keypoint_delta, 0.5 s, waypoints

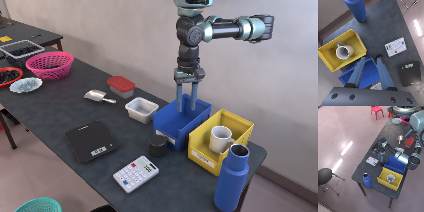R 95 473 672, 2 100 -9, -98 0 -22, 36. Camera 737, 0 57 82, 100 -1 0

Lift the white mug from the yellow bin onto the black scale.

R678567511482501545513501490
